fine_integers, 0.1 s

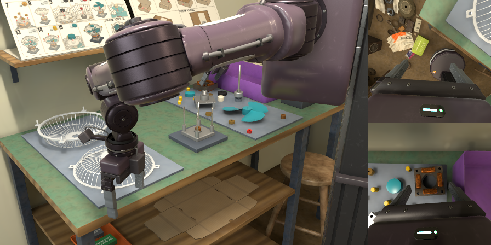R 519 -702 61, 50 -19 -85, -36 -93 0, 99. L 378 297 93, 0 0 -100, 0 -100 0, 110. Base. Camera -14 893 589, 35 -84 -41, -92 -38 -1
51868,-70248,6050,28765,-5324,8265,9860,37817,29741,9275,31411,5,-30,11000,0,0,0

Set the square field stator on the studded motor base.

53096,-70625,3984,28757,-5319,8265,9860,37842,29738,9262,31403,5,-17,11000,7,-9,-1
